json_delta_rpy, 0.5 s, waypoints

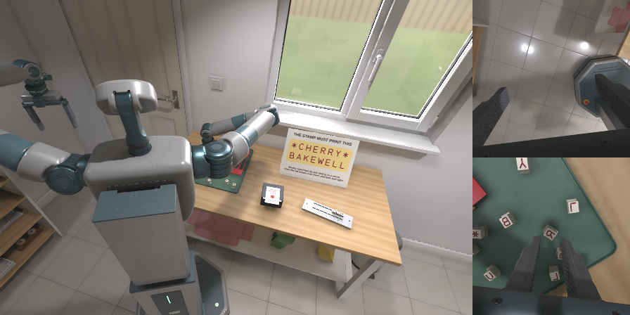R 500 -236 89, -1 0 -100, -34 94 0, 32. L 475 441 456, 0 0 -100, 0 -100 0, 128. Base. Camera -543 -174 1112, 72 -16 -67, -18 -98 4

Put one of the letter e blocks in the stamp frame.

{"right": {"position": {"x": 21.7, "y": 38.9, "z": -28.2}, "rotation": {"roll": 0.3, "pitch": -0.3, "yaw": -0.4}}, "left": {"position": {"x": -0.3, "y": 0.4, "z": 0.1}, "rotation": {"roll": -0.1, "pitch": 0.0, "yaw": 0.0}}}
